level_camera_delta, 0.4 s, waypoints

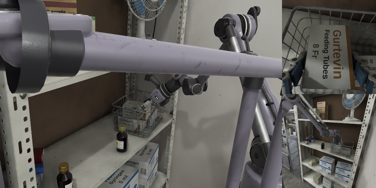R 6 408 977, -70 68 24, 32 0 95, 79. Camera 500, 1 33 95, 100 -4 0

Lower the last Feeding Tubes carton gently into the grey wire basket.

R502492499500500500499
